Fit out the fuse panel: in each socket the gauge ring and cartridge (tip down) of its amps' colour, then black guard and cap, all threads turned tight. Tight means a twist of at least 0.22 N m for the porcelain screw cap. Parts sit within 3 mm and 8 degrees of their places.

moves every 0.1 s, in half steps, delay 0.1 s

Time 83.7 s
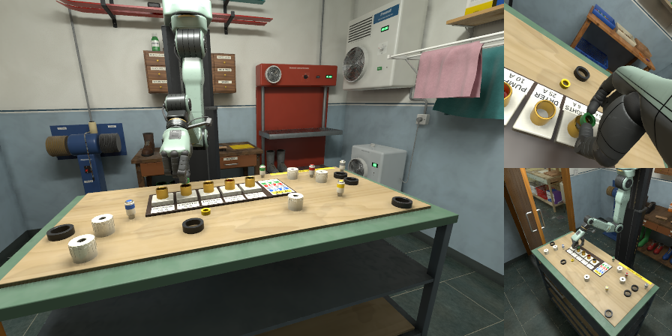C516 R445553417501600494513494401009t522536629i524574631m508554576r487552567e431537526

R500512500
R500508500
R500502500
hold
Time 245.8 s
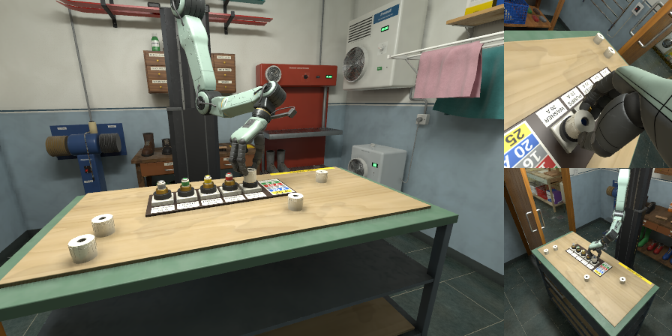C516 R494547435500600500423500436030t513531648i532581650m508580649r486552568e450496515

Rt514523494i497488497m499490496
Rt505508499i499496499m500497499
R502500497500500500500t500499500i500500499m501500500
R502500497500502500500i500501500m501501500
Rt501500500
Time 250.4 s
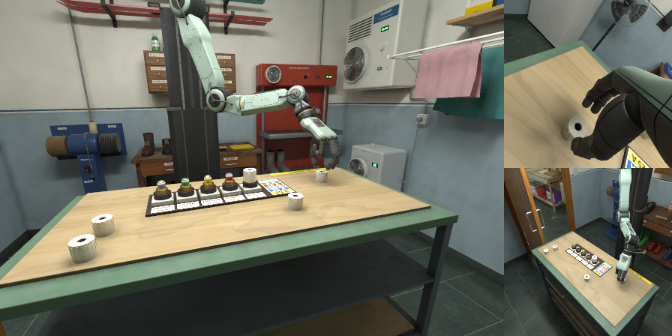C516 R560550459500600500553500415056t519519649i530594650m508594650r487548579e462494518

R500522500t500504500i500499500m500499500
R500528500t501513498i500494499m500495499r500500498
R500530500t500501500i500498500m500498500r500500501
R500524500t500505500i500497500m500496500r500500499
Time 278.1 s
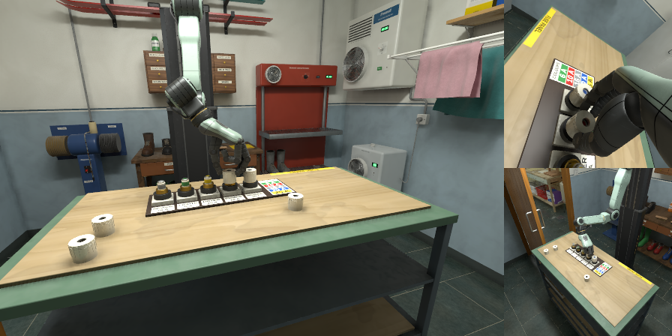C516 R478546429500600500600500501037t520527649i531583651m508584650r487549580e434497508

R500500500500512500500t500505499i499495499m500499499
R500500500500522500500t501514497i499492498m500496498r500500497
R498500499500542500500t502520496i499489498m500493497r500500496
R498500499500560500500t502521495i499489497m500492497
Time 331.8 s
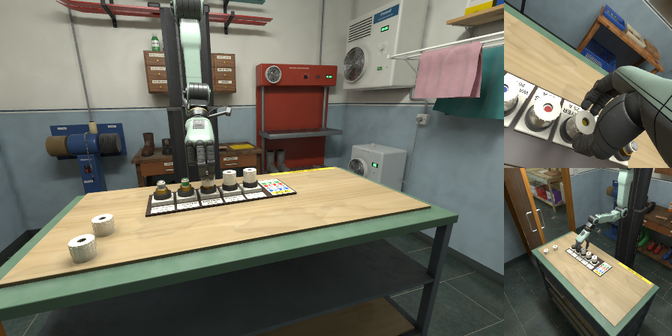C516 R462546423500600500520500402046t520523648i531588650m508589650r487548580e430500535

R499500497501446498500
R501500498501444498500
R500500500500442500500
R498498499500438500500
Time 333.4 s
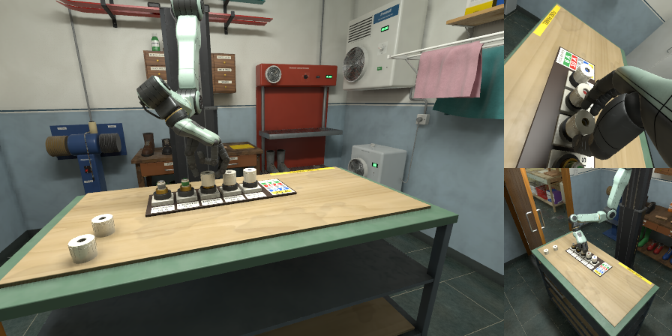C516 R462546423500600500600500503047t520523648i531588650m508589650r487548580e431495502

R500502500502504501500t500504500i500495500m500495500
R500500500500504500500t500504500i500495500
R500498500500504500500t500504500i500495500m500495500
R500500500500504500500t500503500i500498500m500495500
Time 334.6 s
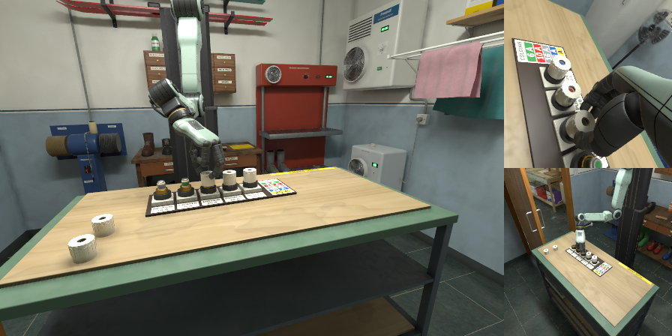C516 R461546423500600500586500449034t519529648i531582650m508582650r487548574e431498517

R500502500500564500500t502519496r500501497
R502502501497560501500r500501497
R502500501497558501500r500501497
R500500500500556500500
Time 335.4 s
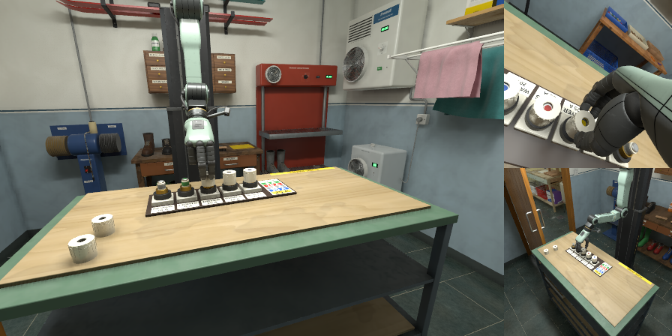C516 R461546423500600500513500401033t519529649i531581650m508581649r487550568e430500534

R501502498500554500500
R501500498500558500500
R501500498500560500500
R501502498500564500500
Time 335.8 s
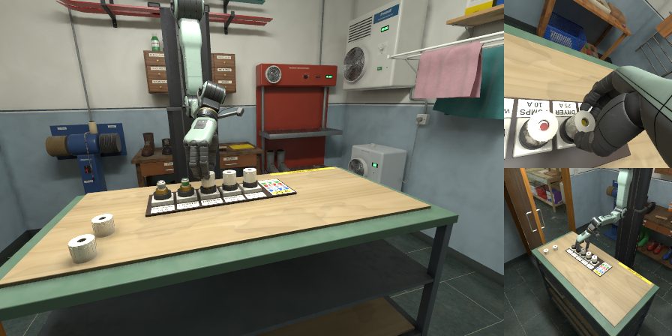C516 R461546423500600500470500405033t519528649i531581650m508581649r487552567e431500532

R501502498500568500500
R501502498502570501500
R501502498502570501500
R501502498502570501500t504520495
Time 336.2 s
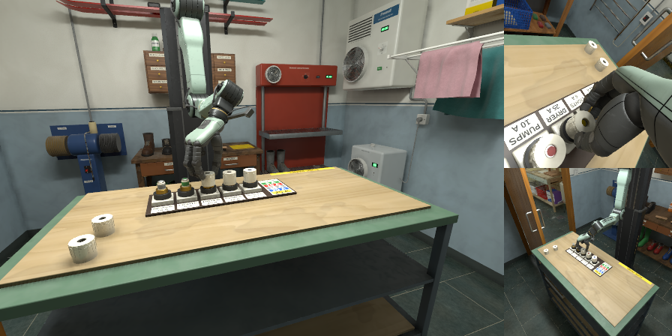C516 R461547423501600499426500433033t518528649i531581650m508581649r487552567e436499522

R501502498502570501500
R501502498502560501500
R501500498503546499500
R499500497503528499500
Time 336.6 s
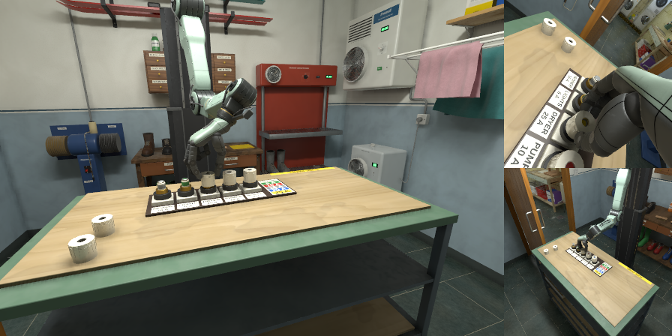C516 R462547423500600499403500474033t518528649i531581650m508581649r487552567e445496510

hold
hold
R500500500500500500500
hold
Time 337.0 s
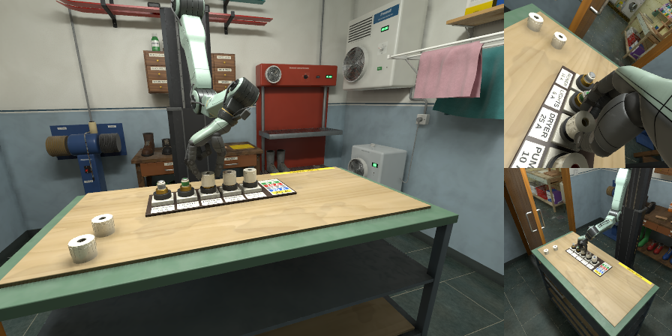C516 R462547423500600499402500483033t519528649i531581650m508581649r487552567e446495506

hold
hold
R500500500
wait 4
R499500497500498500500t502511498i499495499m500496499
R500502496502496501500t500501500i500499500m500499500
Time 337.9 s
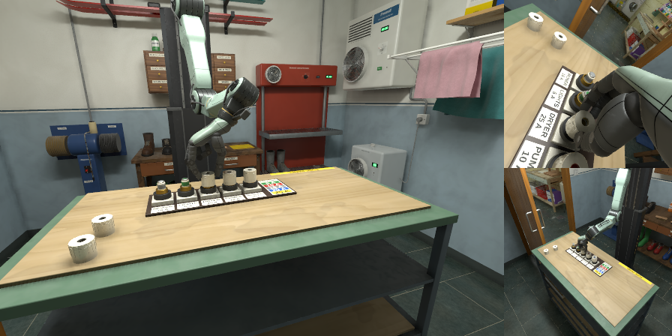C516 R462547423500600499402500482033t519528649i531581650m508581649r487552567e446495507

Rt500499500i500501500m500501500
R501500498500496500500
R501502498500492500500t500500499i500501500m500501500
R501502498500484500500t500499500i500501500m500501500
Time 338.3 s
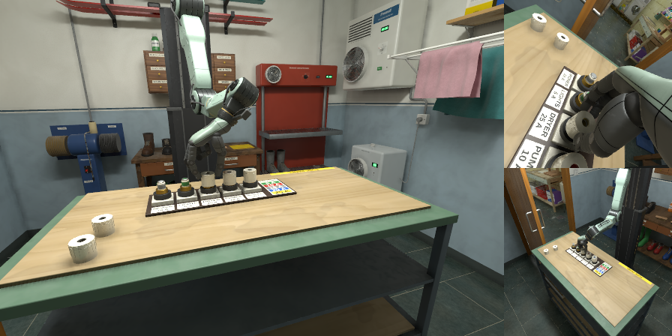C516 R462547423500600500402500479037t519526649i531583650m508582650r487552567e446495507

R500500500500462500500t500496500i500504500m500505500
R499500502500440500500t501495500i500505500m500507500r500498505
R499500502500430500500t501498500m500506500r500496508
R499500502498428499500i500502500m500502500r500497509
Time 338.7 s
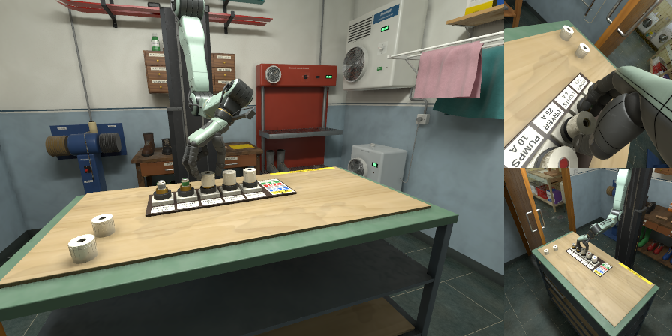C516 R462547423500600500415500447046t519522648i531587650m508588650r487551570e442497514

R499500502499428497500i500501500r500499507
R500500500498428499500r500500505
R500500500498432499500
R499500502498436499500
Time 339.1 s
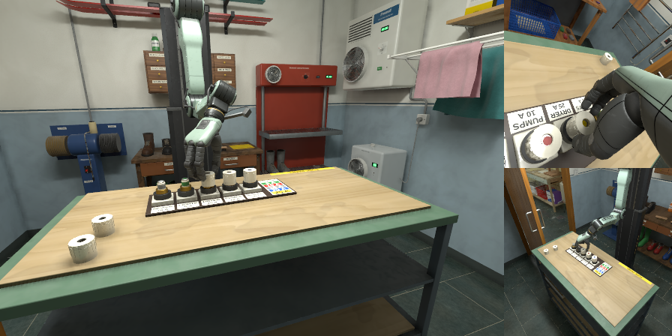C516 R462547423500600500455500411047t520523648i531589650m508589650r487548579e434499527

R500500500498440499500
R500502500500444500500
R498502499500446500500
R498500499499446497500
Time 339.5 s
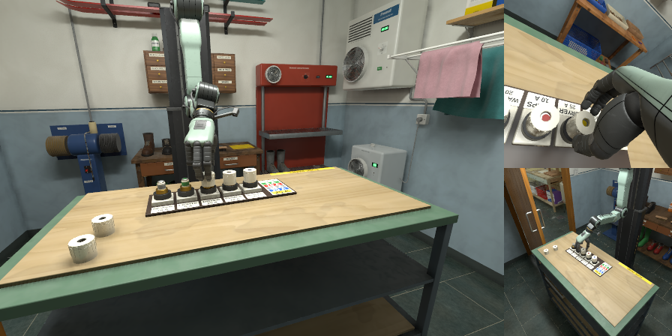C516 R462547423499600500499500400047t520523648i531589650m508589650r487548579e430500533

R500498500499448497500
R500500500500448500500
R500500500500446500500
R498500499500444500500
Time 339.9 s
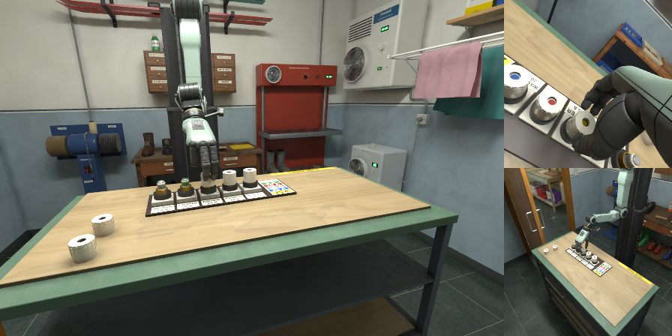C516 R462547423500600500539500408047t520523648i531589650m508589650r487548579e430500533

R497502501500442500500
R500500500500440500500
R500500500502436501500
R498500499502432501500
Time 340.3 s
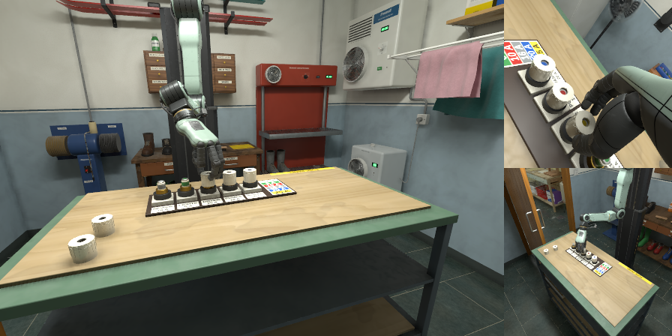C516 R462547423500600499576500435047t520523648i531589650m508589650r487548579e431499526

R500500500503430499500
R500500500503430499500
R498500499500436500500
R500500500502448501500
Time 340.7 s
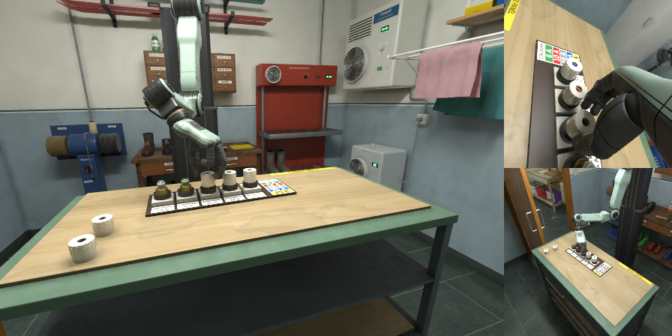C516 R462547423500600499598500482047t520523648i531589650m508589650r487548579e431497511

R500500500502466501500
hold
hold
hold
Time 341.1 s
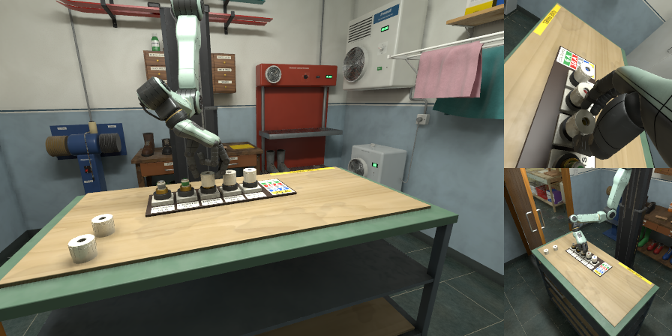C516 R462547423500600500600500503047t520523648i531589650m508589650r487548579e431495502

Rt500501500i500498500m500498500
R500500500500504500500t500505500i500495500m500495500
hold
R500500500500504500500t500504500i500495500m500495500
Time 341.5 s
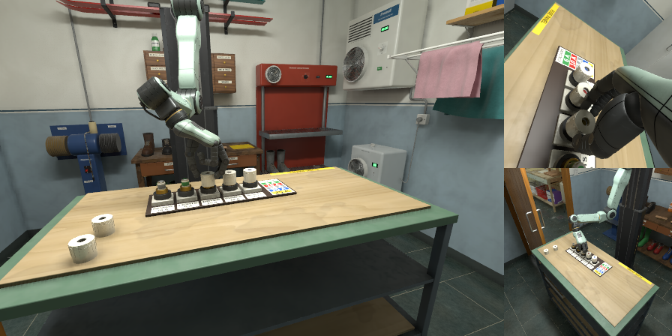C516 R462547423500600500600500501041t520525648i531585650m508586650r487548579e431495503

R500500500500504500500t500503500i500495500m500495500
R499500502500506500500t500499500i499500500m500495500
R499500502500512500500t500502500i499498500m500499500
R500502500500524500500t501510498i499495499m500496498r500500498
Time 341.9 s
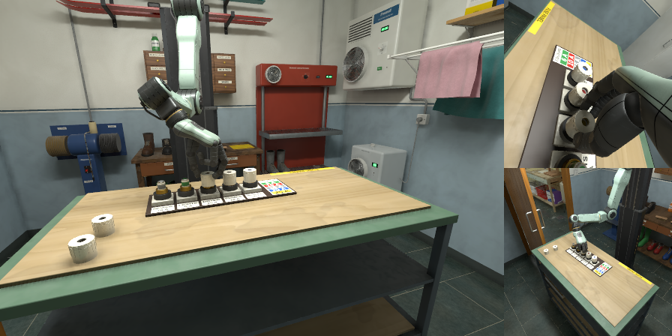C516 R462547423500600500600500497037t520527649i531583650m508582650r487548579e431496504

R500502500500544500500t501517496i499491498m500493497r500500496
R500500500500560500500t501513498i499494499m500494498
R500500500500568500500t501513497i499493498r500500496
R500500500499570502500t502514497i499492498m500494498r500500497
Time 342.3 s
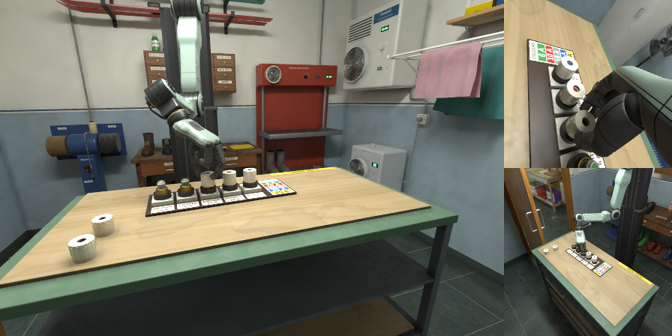C516 R462547423500600501592500461034t519529648i531582650m508581650r487549576e431498513

R500500500499568502500t502516496m500493497r500500497
R500500500498564499500t502517496i499491498m500492497r500501497
R500500500498560499500r500501497
R500500500499558502500r500501497
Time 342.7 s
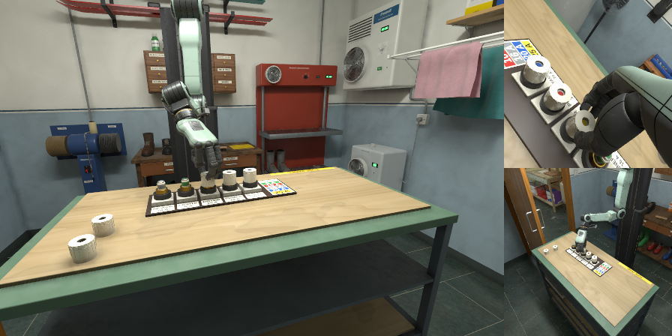C516 R461547423500600501561500421033t519529648i531582650m508581649r487549572e431500527

R500500500499556502500
R500500500498554499500r500501498
R500500500500554500500
R501500498500554500500
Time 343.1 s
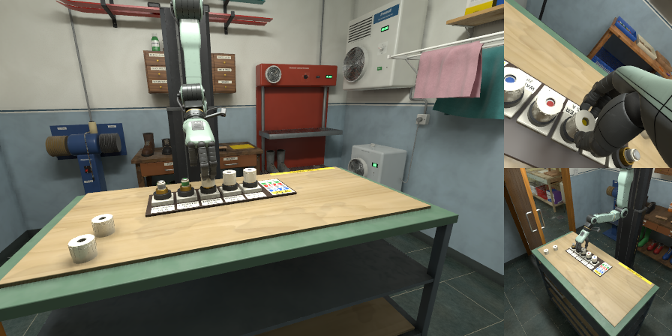C516 R461547423500600500523500403033t519529648i531581650m508581649r487550569e430500534

R501500498500554500500m499493498r499501499
R501500498500556500500
R501500498500558500500
R501500498500560500500
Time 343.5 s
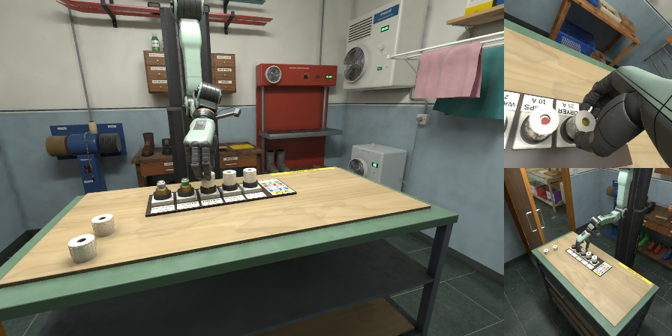C516 R462547423501600500480500402033t519529648i531581650m508581649r486551568e430500533

R501500498502564501500
R501500498502568501500
R501500498502570501500
R501500498502570501500t504518496
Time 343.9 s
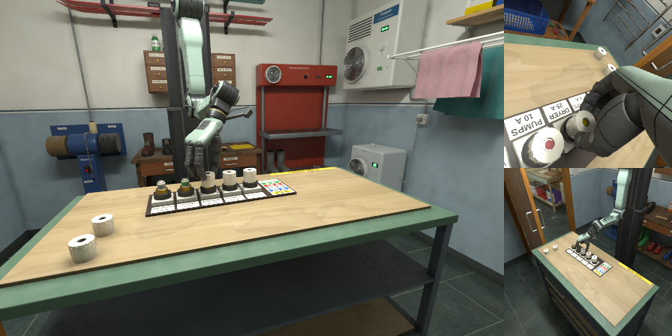C516 R462547423500600499436500423033t518529648i531581650m508581649r486551568e435499525

R499500497502570501500
R499500497502570501500
R501500498503560499500
R499500497503546499500
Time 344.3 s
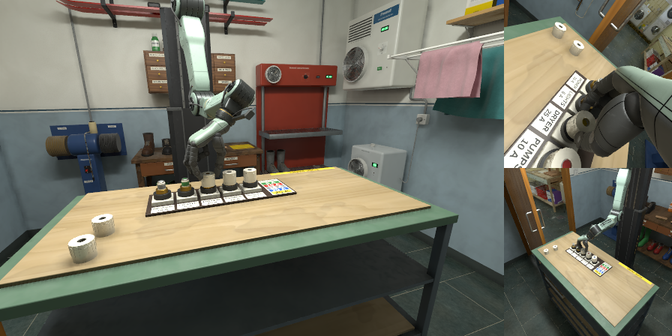C516 R462547423500600499406499466033t518529648i531581650m507581649r486551568e443497513

R498498499503528499500
hold
hold
Rt504515497i499493498m500494498
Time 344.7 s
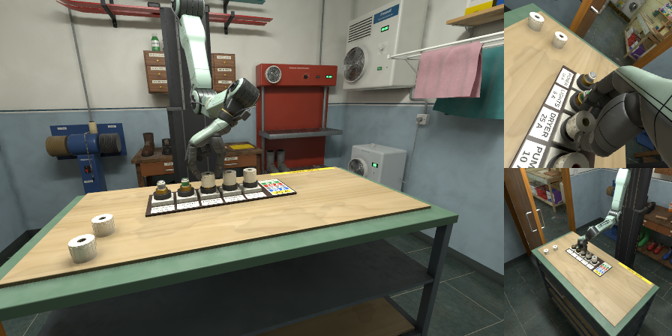C516 R462547423500600499402500482033t519529648i531581650m507581649r486551568e446495507

R499500497500498500500t502506499i499497499m500498499
R499500497500496500500t499500500i500501500m500501500
R501500498503494499500t500499500
R501500498503490499500i500501500m500501500
R498500499501484498500i500501500m500501500
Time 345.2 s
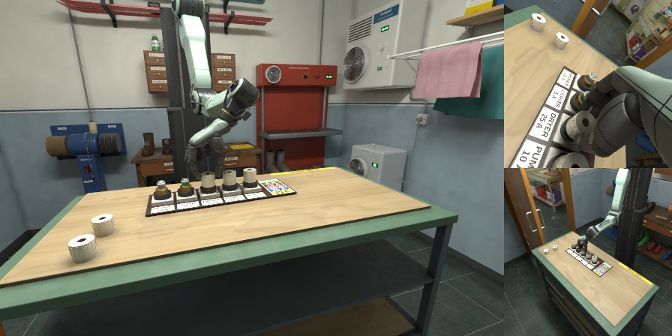C516 R462547423500600500402500480036t518527649i531582650m507582650r486551568e446495507

R500500500500462500500t500498500i500502500m500502500
R499500502500440500500t500495500i500506500m500506500r500499502
R499500502500430500500t500495500r500499506
R499500502500428500500t501497500m501504500r501499506
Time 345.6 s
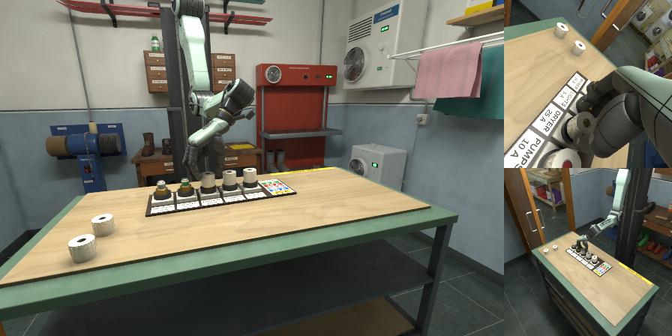C516 R462547423500600500411500453041t519525649i531585650m507585650r486551568e442497514

R499502502500428500500t501500500r501499507
R499502502498428499500r500499506
R499502502499432497500t500501500r500499505
R499500502501436498500t500501500r500499503
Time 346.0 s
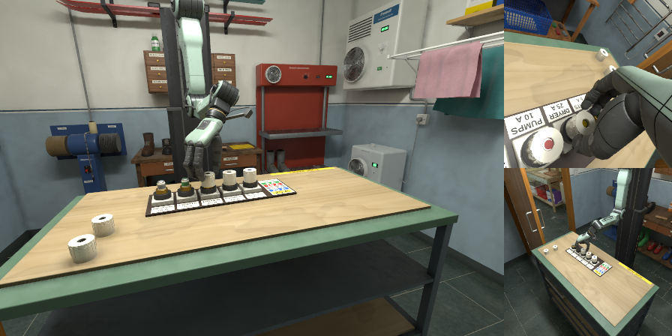C516 R462547423500600500449500414047t519522649i531589650m508589650r487549577e434499527

R500500500498440499500
R500502500498442499500
R500500500500444500500
R499500502500446500500
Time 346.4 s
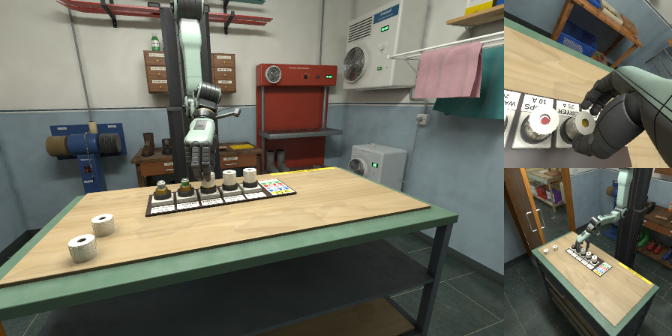C516 R462547423500600500494500400047t519523649i531589650m508589650r487548579e430500533

R500500500499448497500
R500500500499448497500
R500500500500446500500
R500502500500444500500
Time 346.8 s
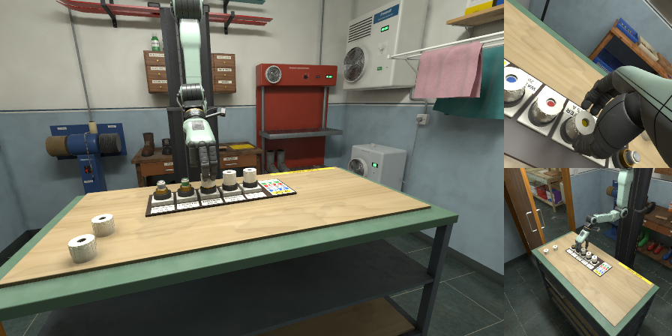C516 R462547423500600500535500406047t519523649i531589650m508589650r487548580e430500533

R500502500500442500500
R498500499500440500500
R497500501502436501500
R498500499502432501500
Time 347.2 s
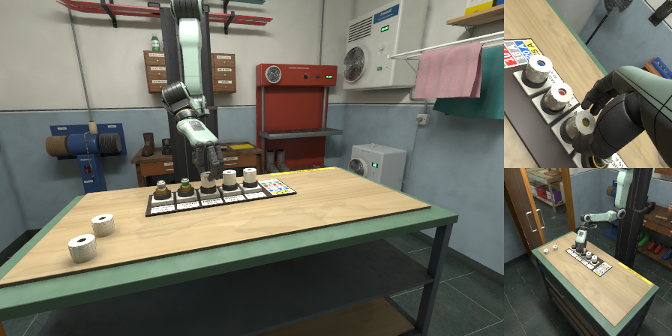C516 R462547423500600499572500430047t519523649i531589650m508589650r487548580e431499526

R500500500503430499500
R500500500503430499500
R500500500502436501500
R500500500502448501500
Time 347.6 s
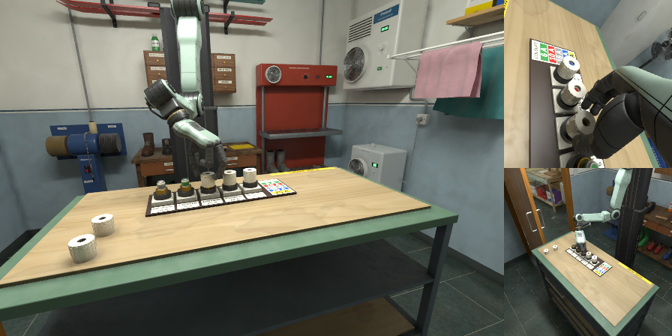C516 R462547423500600500597500476047t519523649i531589650m508589650r487548580e431497511

R500500500500466500500
hold
R499500502502498501500
hold
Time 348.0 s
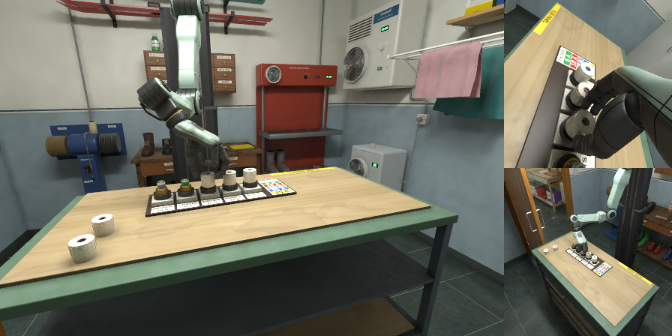C516 R462547423500600499600500503047t519523649i531589650m508589650r487548580e431495503

hold
R501500498500502500500t500503500i500497500m500497500
R500500500500504500500t500505500i500495500m500495500
R500500500500504500500i500495500m500495500
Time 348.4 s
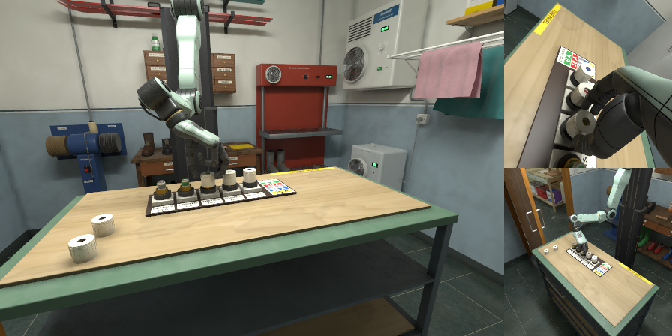C516 R462547423500600500600500503045t519524649i531588650m508588650r487548580e431495502

R500500500500504500500t500504500i500495500m500495500
R500500500500504500500t500504500i500499500m500495500
R500500500500506500500t500499500m500495500
R500500500500512500500t500503499i499497499m500499499
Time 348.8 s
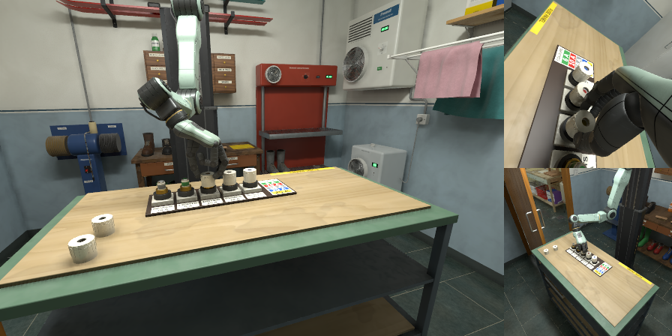C516 R462547423500600500600500500036t519528649i531584650m508582650r487548580e431495503

R499500502500524500500t501511498i499494499m500496498r500500497
R499500502500544500500t501512498r500500496
R500500500500560500500t502513498i499494499m499495499
R500500500500568500500t502514497i499493498m499494498r500500497
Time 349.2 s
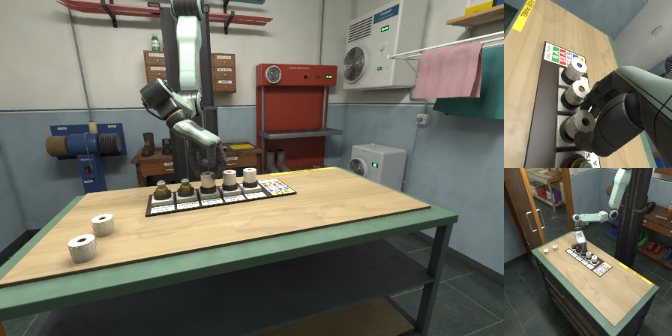C516 R462547423500600500598500480035t519529648i531583650m509582650r487548577e431497509

R500500500497570501500t502516496i499492498m499493497r500500497
R502500501497568501500t502517496i499491498m500492497r500500497
R502500501500564500500t502518496i499490498r500501497
R500500500500560500500r500501497
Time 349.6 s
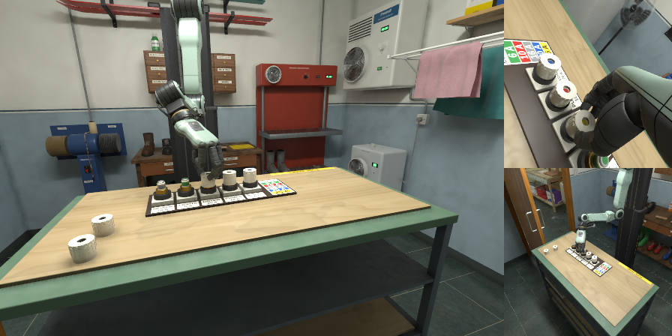C516 R461547423500600500574500433034t519529648i530582650m508581649r487548573e431499524

R500500500497558501500t503518496r500501497
R502500501497556501500
R502498501500554500500r500501498
R501500498500554500500
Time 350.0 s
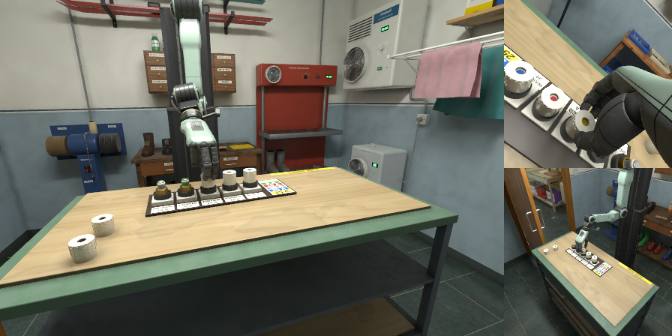C516 R461547423500600500538500407033t519529648i531582650m508581649r487550570e431500533

R501500498499554502500
R503498499499554502500i499491498r500501499
R501500498500556500500
R501500498500558500500
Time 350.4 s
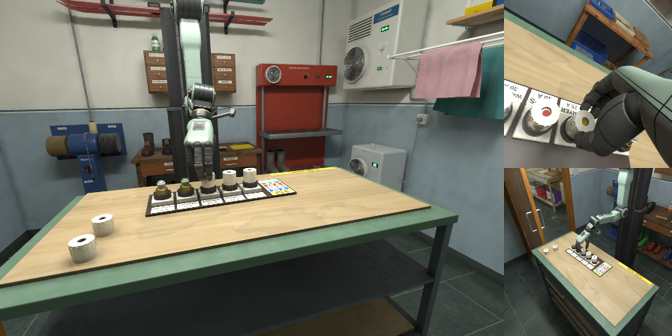C516 R461547423500600500497500400033t519529649i531582650m508581649r487551568e430500534

R501500498500560500500
R501500498502564501500
R501500498502568501500
R501500498502570501500
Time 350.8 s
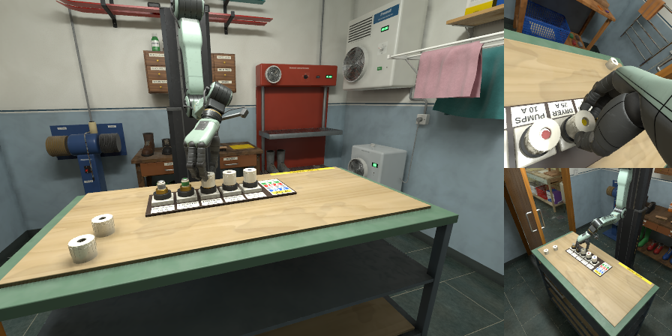C516 R461547423501600500452500412033t519529649i531582650m508581649r486551568e433500528

R501500498502570501500
R501500498502570501500t504519496
R502500497502570501500
R502500497503560499500
